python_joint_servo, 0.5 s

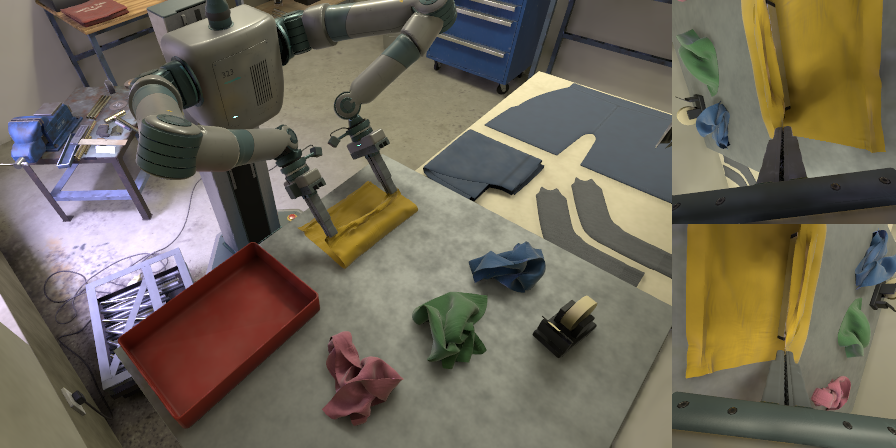R joints 109 23 -125 136 -136 80 36, 564 -108 60, 65 -2 -76, 76 -3 65, 2. L joints 109 27 -126 136 -139 76 31, 572 118 60, 65 -2 -76, -76 3 -65, 2. Torso joints 660. Base. Camera 1134 -585 887, -51 45 -73, 70 71 -5
right.servo_j([1.896, 0.398, -2.183, 2.379, -2.373, 1.392, 0.636])
right.gripper.move(0.002)
left.servo_j([1.897, 0.465, -2.199, 2.380, -2.425, 1.329, 0.536])
left.gripper.move(0.002)
torso.move(0.660)
base.move(0.000, 0.000, 0.000)

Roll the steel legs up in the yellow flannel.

right.servo_j([1.817, 0.345, -2.248, 2.407, -2.553, 1.522, 0.752])
right.gripper.move(0.003)
left.servo_j([1.783, 0.454, -2.219, 2.410, -2.630, 1.469, 0.609])
left.gripper.move(0.004)
